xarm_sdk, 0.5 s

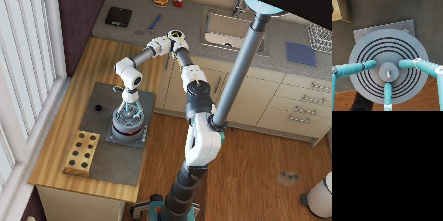R 327 -306 160, 0 0 -100, -77 -64 0, 50, tips 0 -31 199, 28 16 199, -27 16 199. Base. Camera 388 828 1610, -14 -62 -77, -99 5 14
arm.set_servo_cartesian([327.5, -306.4, 160.1, -179.8, 0.0, -49.9])
arm.set_gripper_position(242)
arm.move_thumb(0.0, -31.0, 199.5)
arm.move_index(27.6, 15.9, 199.4)
arm.move_middle(-26.7, 15.7, 199.4)
base.move(0.0, 0.0, 0.0)

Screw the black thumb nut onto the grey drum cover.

arm.set_servo_cartesian([375.0, -347.0, 182.3, -179.9, 0.2, -38.7])
arm.set_gripper_position(234)
arm.move_thumb(0.0, -30.9, 199.5)
arm.move_index(26.7, 14.9, 199.4)
arm.move_middle(-25.8, 14.6, 199.8)
base.move(0.0, -0.1, 0.0)
